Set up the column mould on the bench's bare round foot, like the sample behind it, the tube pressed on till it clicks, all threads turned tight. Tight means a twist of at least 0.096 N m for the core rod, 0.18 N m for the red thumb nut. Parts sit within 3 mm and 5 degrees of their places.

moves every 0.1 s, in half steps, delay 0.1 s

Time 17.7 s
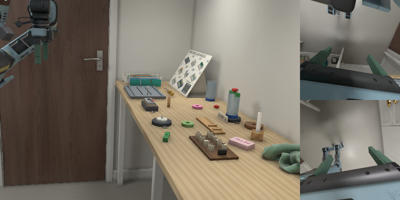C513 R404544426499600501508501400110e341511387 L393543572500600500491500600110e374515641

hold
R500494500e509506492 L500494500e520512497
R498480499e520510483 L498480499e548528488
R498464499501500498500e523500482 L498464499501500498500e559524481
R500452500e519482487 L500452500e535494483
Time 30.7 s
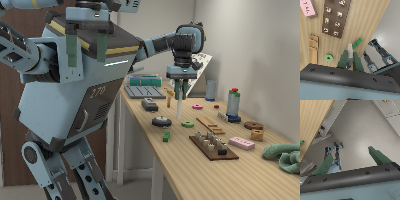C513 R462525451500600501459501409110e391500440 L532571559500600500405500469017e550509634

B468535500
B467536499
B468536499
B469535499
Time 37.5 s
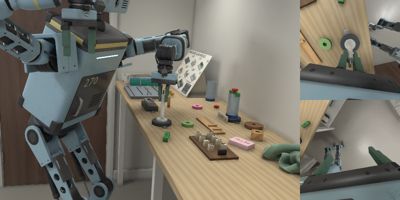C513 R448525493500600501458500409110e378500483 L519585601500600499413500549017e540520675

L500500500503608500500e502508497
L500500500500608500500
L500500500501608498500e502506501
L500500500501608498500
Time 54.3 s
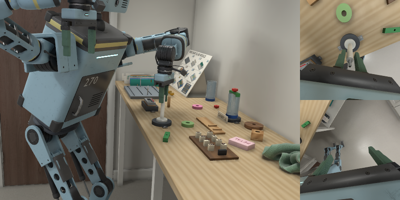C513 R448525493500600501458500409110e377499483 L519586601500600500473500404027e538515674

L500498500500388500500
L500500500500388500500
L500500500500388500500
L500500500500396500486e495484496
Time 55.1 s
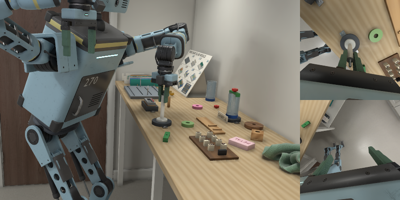C513 R448525493500600501458500409110e377499483 L519586601500600500581500442017e537511673

L500500500500602500495e503512502
L500500500500604500500
L500500500500604500500
L500500500500604500500e501508498
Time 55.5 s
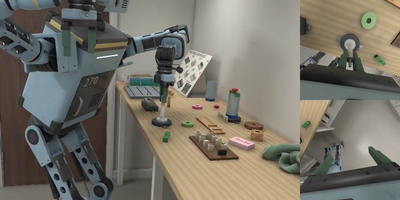C513 R448525493500600501458500409110e377499483 L519586601500600500518500402017e538515674

L500500500501606498500
L500500500501604498500
L500500500500604500500
L500500500500606500500e503508500
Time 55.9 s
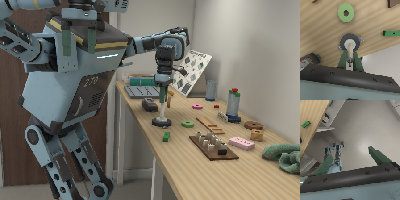C513 R448525493500600501458500409110e377499483 L519586601500600500452500412017e539516674

L498500499501604498500
L498500499501604498500
L500500500500606500500
L500500500500606500500e500504497
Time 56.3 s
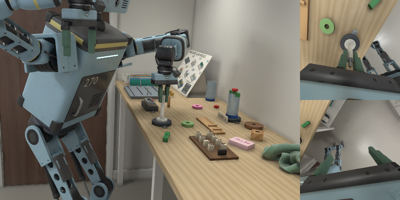C513 R449525493500600501458500409110e378500483 L519586601500600500402500481017e540520675

L498500499501606498500
L498500499501604498500
L498500499501604498500
L500500500501604498500e501506498
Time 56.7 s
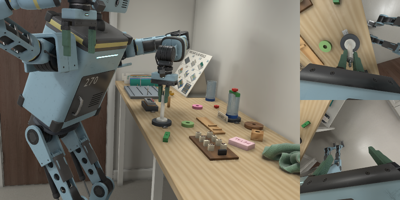C513 R449525493500600501458500409110e377499483 L519586601500600499417500556017e540522675

L500500500501604498500
L498500499501606498500
L498500499501606498500e501504498
L498500499501606498500
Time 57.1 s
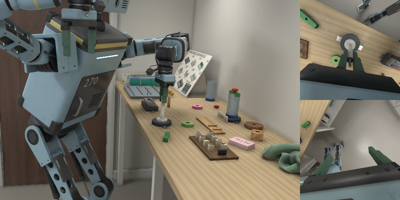C513 R448525493500600501458500409110e378500483 L519586601500600500471500596017e540523675

L498500499501604498500
L498500499501604498500
L498500499501604498500e501502498
L498500499500604500500
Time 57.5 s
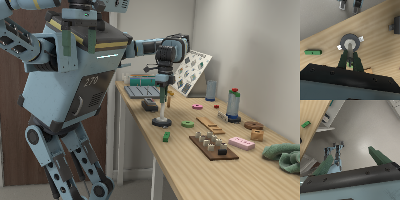C513 R449525493500600501458500409110e377499483 L519586601500600500546500589017e540525675

L498500499500604500500
L498500499501606498500e501506498
L498500499501606498500
L498500499500598500500
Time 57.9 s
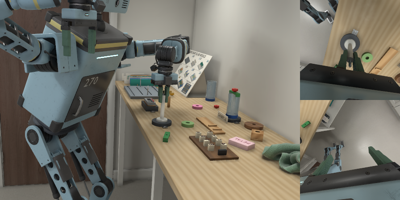C513 R449525493500600500458500409110e377499483 L519586601500600500598500521017e541526675

L500500500500562500500
hold
hold
hold
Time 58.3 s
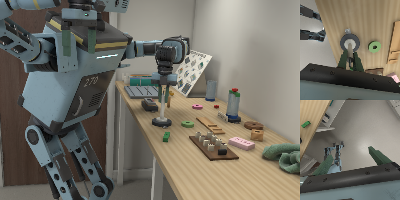C513 R448525493500600501458500409110e377499483 L519586601500600500599500484017e541528675

L498500499500454500510e498486496
L498500499500408500500
L500500500500390500500
L500500500500390500500
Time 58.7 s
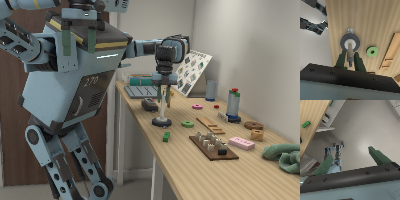C513 R448525493500600501458500409110e377499483 L519586601500600500599500517027e540526675

L500500500500390500500e500492500
L500500500500390500500
L500500500500388500500
L500498500498388499500e497488498
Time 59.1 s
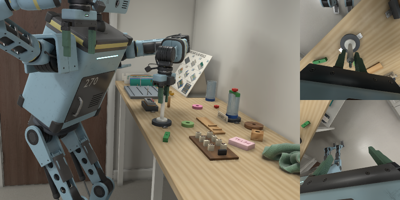C513 R449525493500600501458500409110e378500483 L519587601500600500555500584027e540525674

L500500500500390500500
L500500500500390500500
L500502500500388500500e499490502
L500500500498388499500
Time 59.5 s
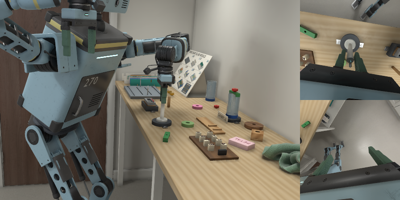C513 R448525493500600501458500409110e378499483 L519586601500600500476500597027e540523674

L500500500498390499500
L499502502500390500500e500494503
L500498500500390500500
L500498500500390500500e499488502
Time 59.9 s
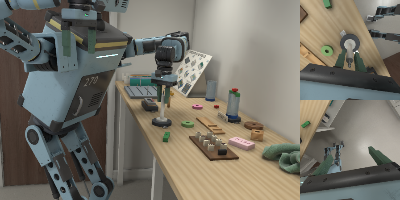C513 R448525493500600501458500409110e377499483 L519587601500600500412500547027e540521674

L501498498498388499500
L500502500498388499500e497486500
L500500500500390500500
L500500500500390500500
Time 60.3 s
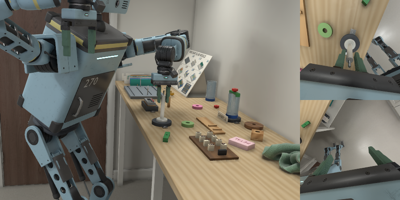C513 R448525493500600500458500409110e377499483 L519586601501600500409500458027e539518674

L500502500500388500500e498490499
L500498500498390499500
L500498500498390499500
L499502502500388500500e497488500
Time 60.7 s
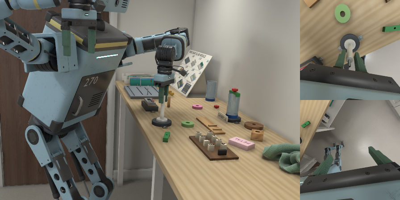C513 R448525493500600501458500409110e377499483 L519586601501600500469500405027e539516674

L500500500499388502500
L500500500500396500486
L500500500500434500500e497488498
L500500500500482500500
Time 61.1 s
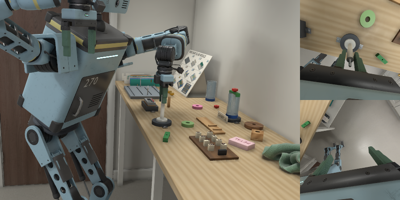C513 R448525493500600501458500409110e377499483 L519586601500600500544500410017e538514673

L500500500500540500500
L500500500500584500495
L500500500500604500500e503512502
L500500500500608500500
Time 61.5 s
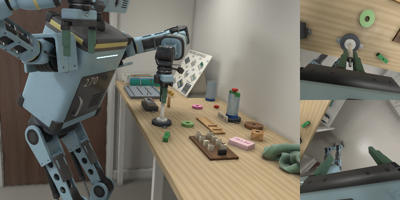C513 R448525493500600501458500409110e378499483 L519586601500600500518500402017e538515673

L500500500500610500500
L500500500500608500500e503510502
L500500500500608500500
L501500498500608500500
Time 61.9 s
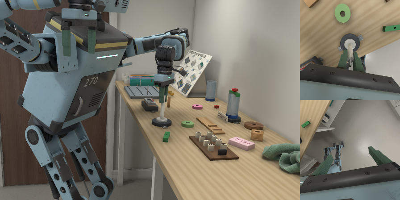C513 R448525493500600501458500409110e377499483 L519586601500600500434500425017e539518674

L501500498500610500500e501508498
L500500497501608498500
L500500497501608498500
L498500499500608500500e501508498
